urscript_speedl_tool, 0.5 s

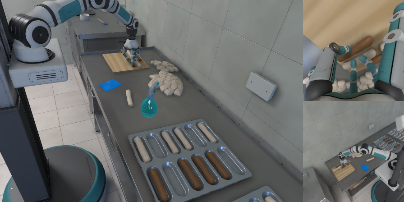R -94 657 1437, 1 100 -1, 91 0 42, 32, tips 0 -24 147, 113 -37 129, 14 20 146, -14 19 146, -112 -36 129. Base. Camera 1467, 5 58 81, 100 -8 0

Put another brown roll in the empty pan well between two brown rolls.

speedl(in_tool([0.000, 0.001, 0.040, 0.00, 0.00, 0.00]), a=5)
rq_move(204)
set_thumb([0.000, 0.000, 0.000])
set_index([0.000, 0.000, 0.000])
set_middle([0.000, 0.000, 0.000])
set_ring([0.000, 0.000, 0.000])
set_little([0.000, 0.000, 0.000])
set_base([0.000, 0.000, 0.000])
